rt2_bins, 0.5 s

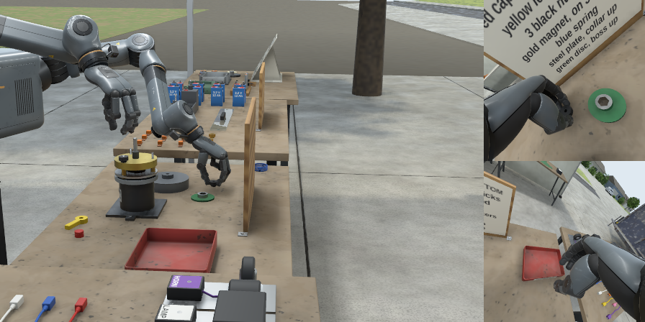R 672 -224 292, 1 0 -100, 97 -25 0, 33, tips 17 22 123, 26 71 125, 6 72 125, -13 41 67. L 664 240 33, 1 0 -100, -95 -30 -1, 16, tips 17 -30 123, 25 -64 124, 6 -61 124, -14 -43 56. Base. Camera 1490 -1343 591, -40 87 -27, 91 42 1

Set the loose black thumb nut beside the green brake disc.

0 128 128 128 128 128 128 168 128 128 128 128 128 128 128 128 128 128 128 128 128 127 113 128 128 128 252 128 128 128 128 128 128 128 128 128 128 128 128 128 128 128
